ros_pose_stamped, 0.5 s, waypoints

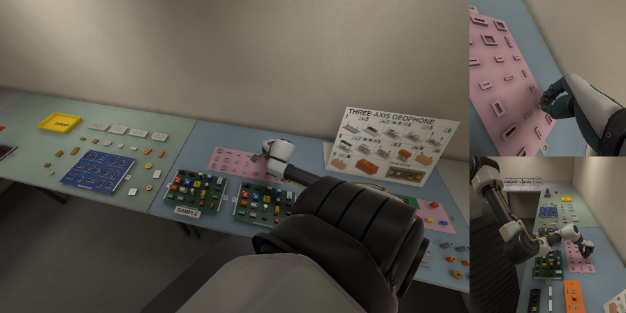R 345 -528 54, -3 -19 -98, 90 -44 6, 0, tips 15 40 125, 24 55 126, 6 56 125, -10 41 57, -22 41 52. Base. Head -41 52. Camera 46 -56 737, 47 -41 -78, -66 -75 0
pose: {position: {x: 0.3455, y: -0.5278, z: 0.0537}, orientation: {x: 0.846, y: 0.525, z: -0.061, w: 0.072}}
gripper: {position: 0.0000}
thumb: {thumb_x: 0.0148, thumb_y: 0.0403, thumb_z: 0.1245}
index: {index_x: 0.0241, index_y: 0.0546, index_z: 0.1259}
middle: {middle_x: 0.0060, middle_y: 0.0556, middle_z: 0.1252}
ring: {ring_x: -0.0098, ring_y: 0.0410, ring_z: 0.0571}
little: {little_x: -0.0215, little_y: 0.0408, little_z: 0.0520}
base: {forward: 0.0000, left: 0.0000, turn_left: 0.000}
head: {pan: -0.720, tilt: 0.900}

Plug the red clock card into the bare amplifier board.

pose: {position: {x: 0.3920, y: -0.5020, z: 0.0612}, orientation: {x: 0.625, y: 0.775, z: -0.031, w: 0.087}}
gripper: {position: 0.0002}
thumb: {thumb_x: 0.0159, thumb_y: 0.0533, thumb_z: 0.1198}
index: {index_x: 0.0225, index_y: 0.0479, index_z: 0.1236}
middle: {middle_x: 0.0059, middle_y: 0.0507, middle_z: 0.1223}
ring: {ring_x: -0.0102, ring_y: 0.0434, ring_z: 0.0557}
little: {little_x: -0.0214, little_y: 0.0414, little_z: 0.0506}
base: {forward: -0.0001, left: -0.0001, turn_left: 0.000}
